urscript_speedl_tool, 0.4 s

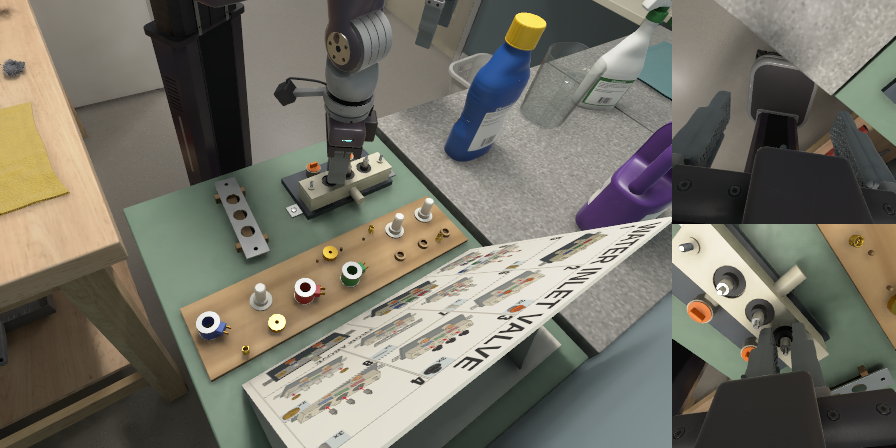R 53 464 464, -1 100 0, 5 0 -100, 17. L 227 350 748, 0 100 0, -49 0 -87, 94. Base. Camera 536, 9 79 60, 99 -11 0

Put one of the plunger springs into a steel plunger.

speedl(in_tool([0.086, 0.098, -0.067, 0.00, 0.00, -0.20]), a=5) # right
rq_move(210) # right
speedl(in_tool([-0.001, 0.000, 0.000, 0.00, 0.00, 0.00]), a=5) # left
rq_move(0) # left
set_base([0.000, 0.000, 0.000])
